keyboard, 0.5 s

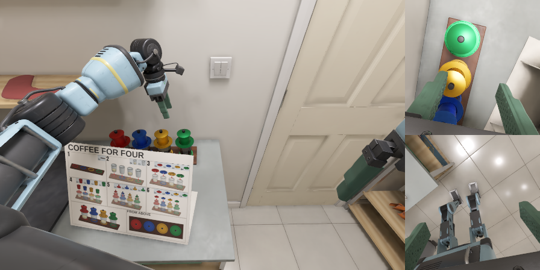R 255 206 103, 0 100 0, 92 0 -39, 110. L -134 332 543, 17 99 1, 2 0 -100, 60. Base. Head 15 40. Camera 620, 0 64 77, 100 0 0

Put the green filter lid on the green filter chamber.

L> a2 r4 s2
